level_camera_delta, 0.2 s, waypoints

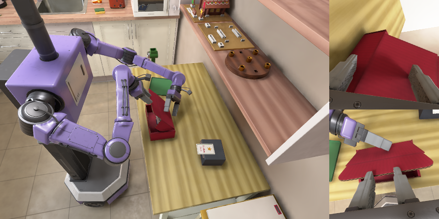R -44 711 665, 54 83 11, 20 0 -98, 35. L 82 844 690, -19 49 -85, -51 -79 -34, 94. Base. Camera 954, 4 77 64, 100 -6 0

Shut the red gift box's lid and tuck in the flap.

R497515499502500491500 L500500500500500500500 B500500500
